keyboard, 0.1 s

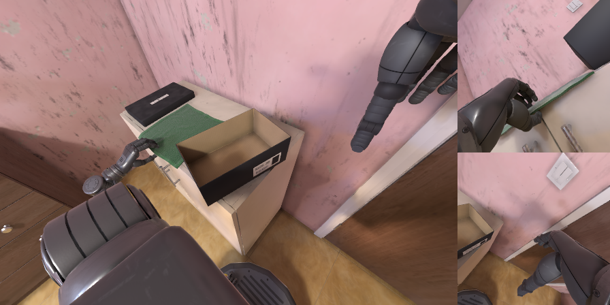R 167 141 167, 0 100 0, 68 0 73, 96, tips 15 -12 123, 21 106 124, 4 106 125, -13 107 122, -28 104 102. L -356 479 445, 58 48 66, -32 87 -36, 26, tips 16 -29 123, 21 -69 124, 4 -72 125, -12 -71 122, -28 -72 109. Camera 484, -8 76 65, 99 11 0

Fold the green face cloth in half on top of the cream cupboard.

L> i1 l1 z3 ring 0 2 0 little 0 2 0
